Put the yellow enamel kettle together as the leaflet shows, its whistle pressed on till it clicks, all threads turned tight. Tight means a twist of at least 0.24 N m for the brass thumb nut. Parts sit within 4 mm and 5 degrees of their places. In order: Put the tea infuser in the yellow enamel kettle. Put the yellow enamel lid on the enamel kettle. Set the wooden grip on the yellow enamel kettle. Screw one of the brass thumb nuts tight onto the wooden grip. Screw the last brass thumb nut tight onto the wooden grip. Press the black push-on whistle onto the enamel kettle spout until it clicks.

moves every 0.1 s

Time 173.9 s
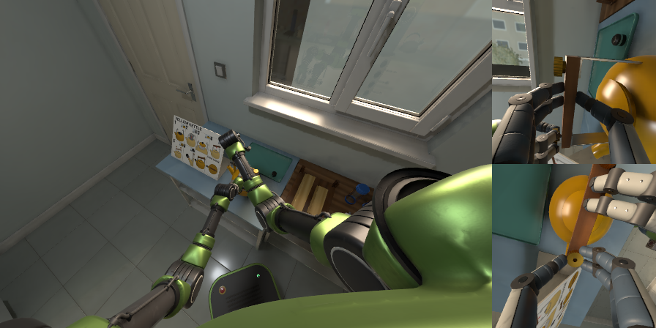C553 R486682391502600500484500401016t500483645i512516646m488516646e523645300 L503691378551514585493599488011t500508641i512480646m488480646e451655251 E482552

R501499500501552501500 L499510497
R501499499500563500500
R501499499500566499500 L499509497
R501499499500559499500t500505499i500496499m500496499
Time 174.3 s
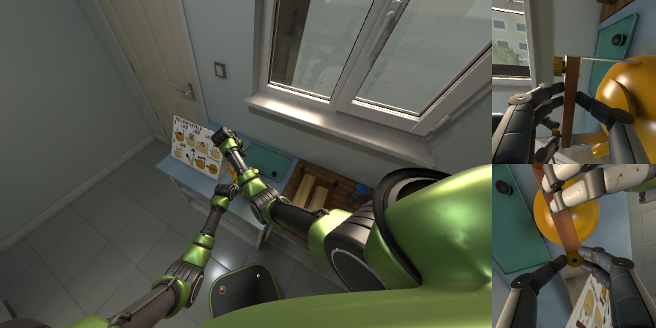C553 R486682391500600499424499435015t500483645i512515646m488515646e517639307 L503691378551514585493599488011t500508641i512480646m488480646e451655251 E482552

R501499500500521499500t500502500i500499500m500499500
R500499500500477499500t500499500i500501500m500501500
R500500500500447500500t500498500i500502500m500502500
R500500500500437500500t500502500i500498500m500499500
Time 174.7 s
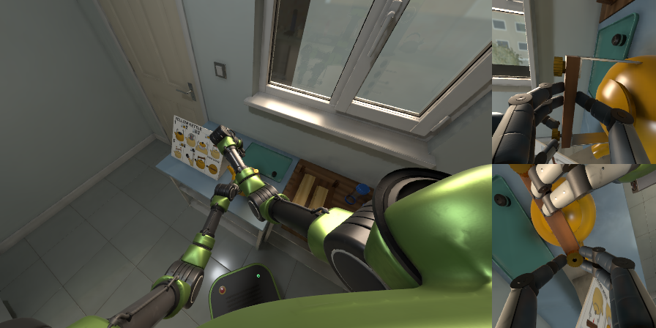C553 R486682390501600499421500438017t500482645i512516647m488516646e517639306 L504691377551514585493599488011t500508641i512480646m488480646e451655250 E482552

R500500501501435500500t500501500i500499500m500499500
R499499501502442500500t500505499i500497499m500496499
R500499500502479500500t500507497i500494497m500495498
R501499500501522500500
